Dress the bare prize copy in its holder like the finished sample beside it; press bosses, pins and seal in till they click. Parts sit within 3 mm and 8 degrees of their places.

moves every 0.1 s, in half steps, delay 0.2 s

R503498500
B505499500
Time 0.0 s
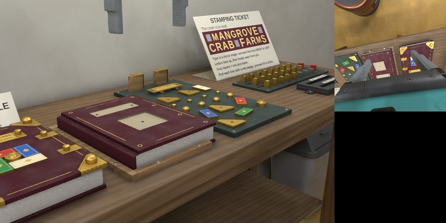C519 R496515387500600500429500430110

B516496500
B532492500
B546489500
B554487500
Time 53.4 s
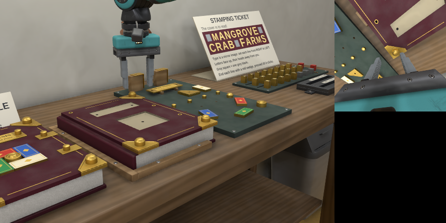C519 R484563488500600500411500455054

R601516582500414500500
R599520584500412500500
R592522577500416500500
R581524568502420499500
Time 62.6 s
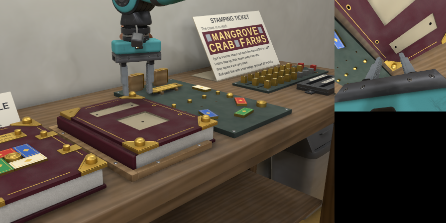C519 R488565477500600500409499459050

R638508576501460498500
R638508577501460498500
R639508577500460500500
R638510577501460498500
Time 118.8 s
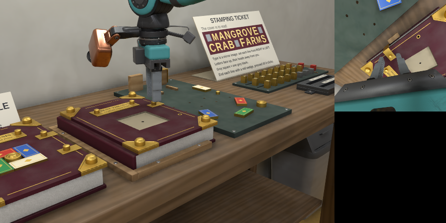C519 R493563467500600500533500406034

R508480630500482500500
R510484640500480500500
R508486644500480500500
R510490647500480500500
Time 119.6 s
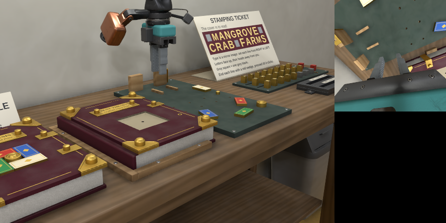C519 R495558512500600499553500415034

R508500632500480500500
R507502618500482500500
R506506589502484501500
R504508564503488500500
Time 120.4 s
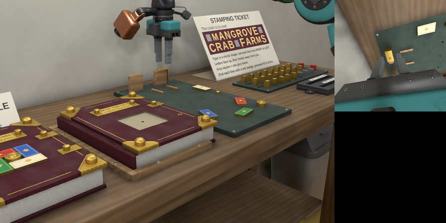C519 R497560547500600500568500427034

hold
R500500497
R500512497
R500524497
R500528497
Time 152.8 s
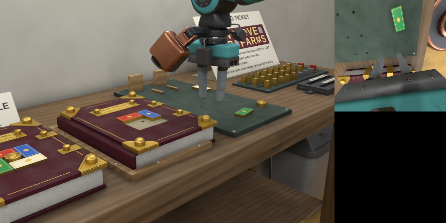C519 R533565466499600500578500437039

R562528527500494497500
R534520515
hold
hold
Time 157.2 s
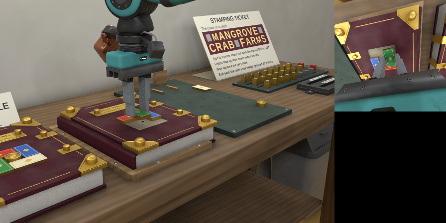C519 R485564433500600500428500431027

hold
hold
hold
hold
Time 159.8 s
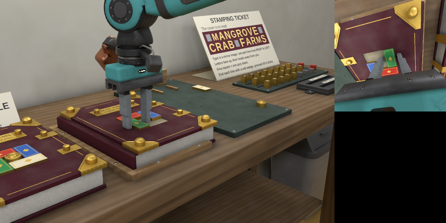C519 R485569432500600500428500431039

R532476574
R544484608
R553490630
R559496644
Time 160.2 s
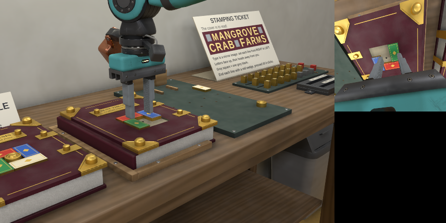C519 R488564440500600500428500431039

R563500651
R563502654
R563506654
R563506654
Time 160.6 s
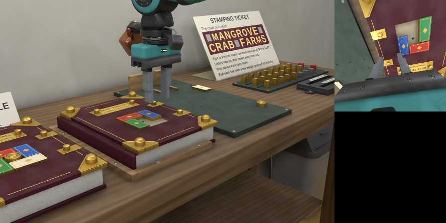C519 R498564465500600500428500431039

R563508654
R562510656
R562512656
R563514654
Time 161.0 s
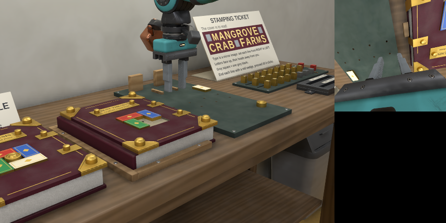C519 R508565492500600500428500431039

R560514646
R554514632
R544516611
R533516584
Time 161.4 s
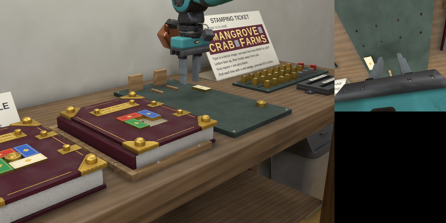C519 R519568518500600500428499431039

R521512553
R510506524
R504500507
hold
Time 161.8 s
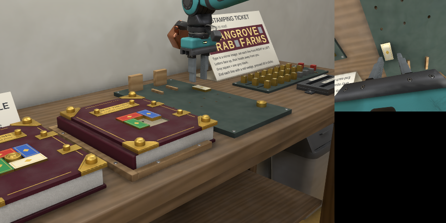C519 R524571532500600500428500431039

R500498497500502500500
hold
hold
hold
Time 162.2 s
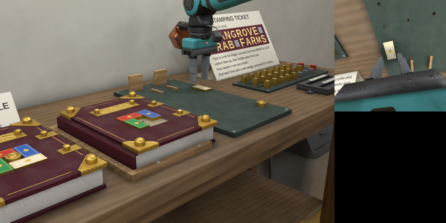C519 R525571532500600500427500431039

hold
hold
R498496496
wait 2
R500498497
hold
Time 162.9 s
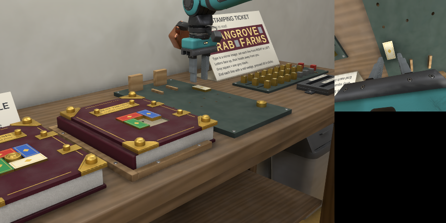C519 R524571532500600500427500432039

hold
R500512497
R500524497
R499530499
R499524499
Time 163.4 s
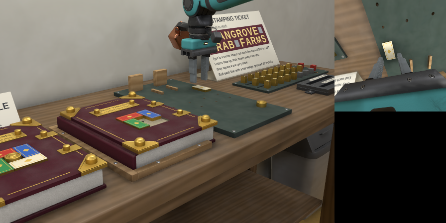C519 R524573532500600500427500432039

R500514497
hold
hold
hold
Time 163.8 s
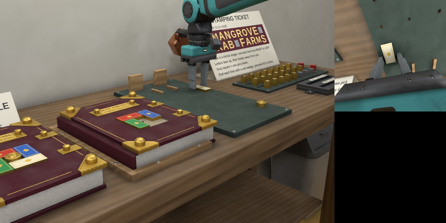C519 R524576532500600500427500432039

R501496499500500500484
hold
hold
hold
R499496499
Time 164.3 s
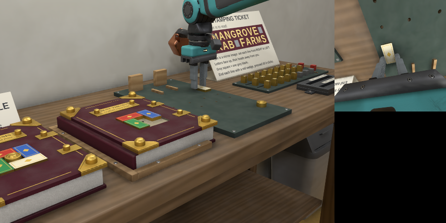C519 R524576532500600500427500432027

R499486499500500500495
R498474493500498500500
R492466473500488500500
R484462447500476500500
R472466411500460500500
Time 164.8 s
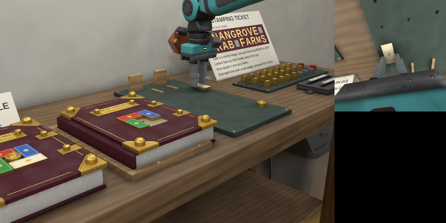C519 R524573531500600500428500430027

R465468384500450500500
R457472364500440500500
R454474354500436500500
R453478350500434500500
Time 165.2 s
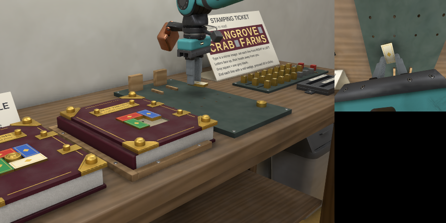C519 R518568514500600500450500413027

R454480348498434501500
R453482347498434501500
R452484349498434500500
R451486347498434500500
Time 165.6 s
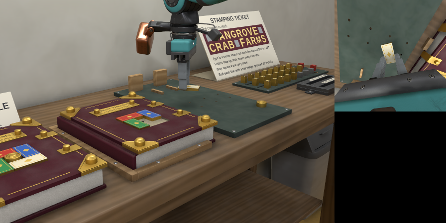C519 R510565488500600501488501401027

R451488347498434500500
R452488348498434502500
R452490351498434502500
R457492361498436501500
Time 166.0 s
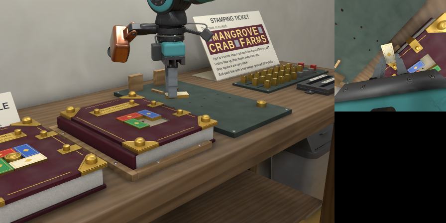C519 R501563462501600501527500404027

R462496375497440501500
R469500403499448502500
R479504429499460502500
R489504462500474500500
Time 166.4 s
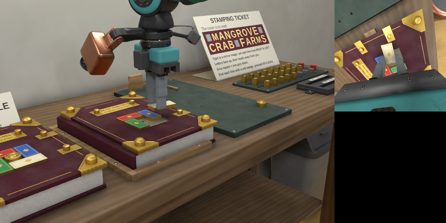C519 R494563440500600501560500420027

hold
R501498496
hold
hold
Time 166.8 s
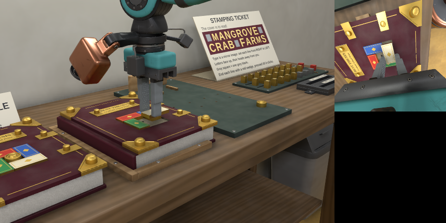C519 R492564435500600500569500427027

hold
hold
R503498503
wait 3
R503508500
R503520500500502500500
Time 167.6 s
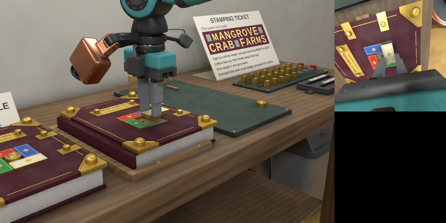C519 R493564435500600500569500427027

R503526500
R503524500
R504514501
R506506500
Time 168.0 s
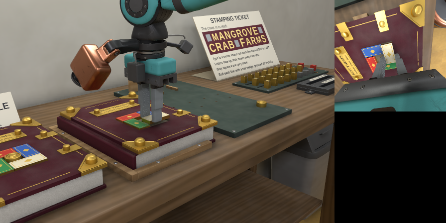C519 R493568435500600500568500427027

hold
hold
hold
R503498500500500500511
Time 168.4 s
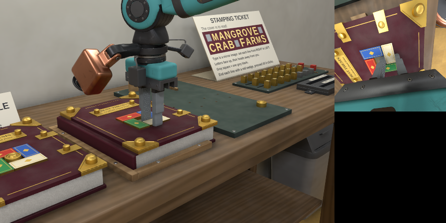C519 R493569435500600500568500427027

hold
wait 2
R503496500
R503486500
R506474503
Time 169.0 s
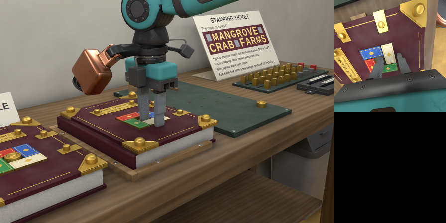C519 R493569435500600500568500427038

R523468516499504501500
R546470532499508501500
R576478556500514500500
R599486572500518500500
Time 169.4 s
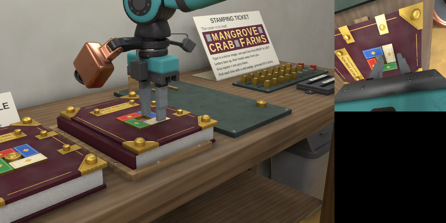C519 R496565438500600500567500425038

R615494587500522500500
R623498593500522500500
R627502594501524498500
R628504596501524498500
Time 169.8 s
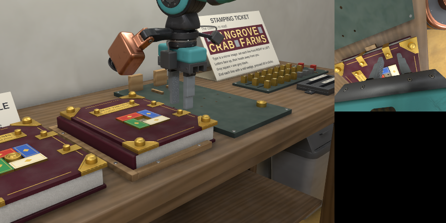C519 R514564451499600499557500418038

R629506595501524498500
R629508597501524498500
R628512596501524498500
R625514595503524499500
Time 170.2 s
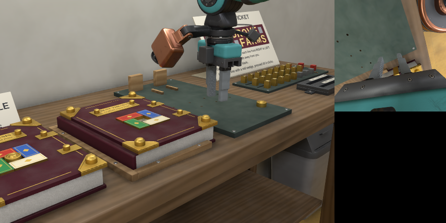C519 R536565468499600499545500411038

R616514588503524499500
R605514577503522499500
R581516559501518498500
R558516542501514498500
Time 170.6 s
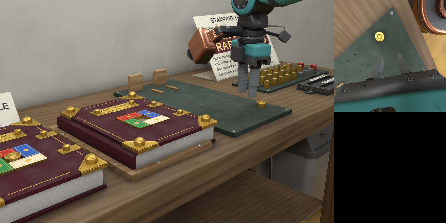C519 R556568483499600500532500405038

R532510524
R516504511502504499500
hold
hold
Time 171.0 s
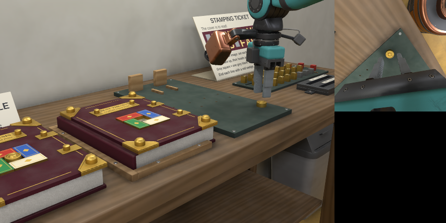C519 R563570489500600500526500403038

hold
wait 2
R499498496
hold
hold
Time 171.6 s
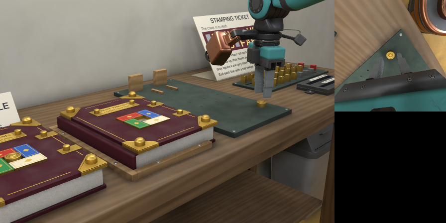C519 R563570489500600500526500403038

hold
hold
R501512498
R501524498
R501530498
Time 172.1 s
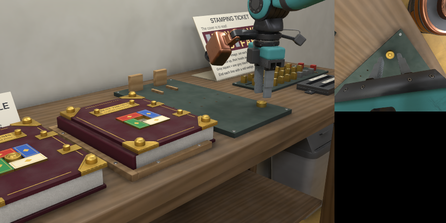C519 R563570489500600500526500403038

R500524500
R501514498
R501506498
hold
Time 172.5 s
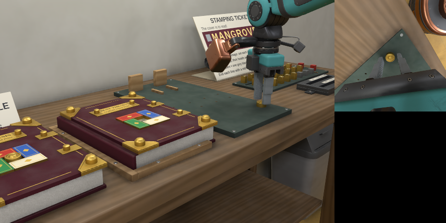C519 R563575489500600500526500403038

hold
R501498498500500500462
hold
hold
hold
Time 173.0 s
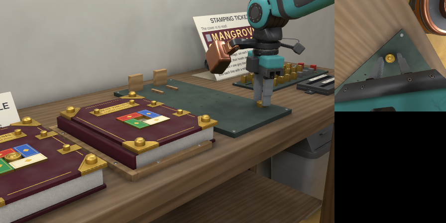C519 R563575489500600500526500403025

R501496498
R501486498
R497474497
R479464484
R454462469
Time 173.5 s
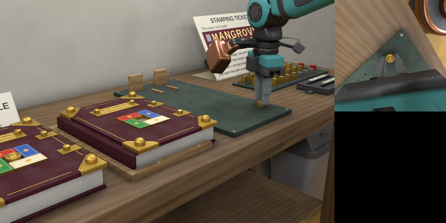C519 R563574489500600500526500403025

R423462448
R400466434
R381470420
R372472414
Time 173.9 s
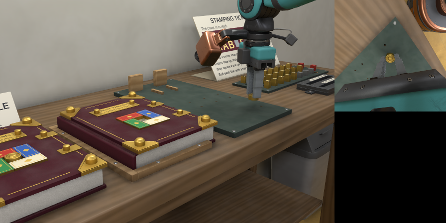C519 R552568482501600501526500403025

R367474410
R367478410
R367480412
R365482411
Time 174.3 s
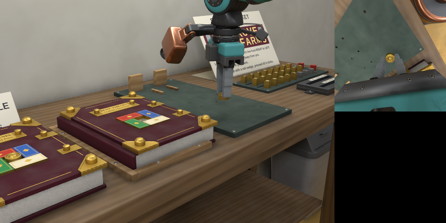C519 R530564467501600501526501403025

R365484411
R367486412
R376490416
R390494426
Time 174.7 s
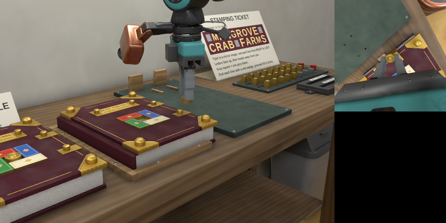C519 R506561452501600501526500403025

R414500441
R439502458
R467502476
hold
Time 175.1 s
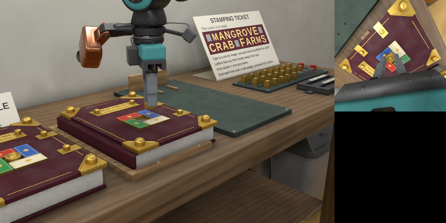C519 R490561441501600501526500403025

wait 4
R504498501
hold
hold
R504496501
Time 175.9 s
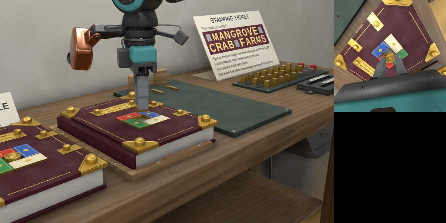C519 R488562440500600500526500403025

hold
hold
hold
R502510501
R502522501
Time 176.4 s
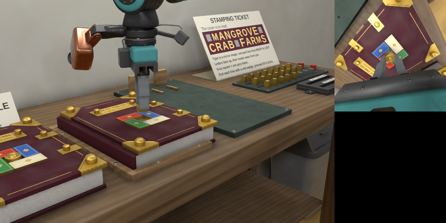C519 R488561440500600500526500403025

R502528499
R502524499
R502520499
R502520501
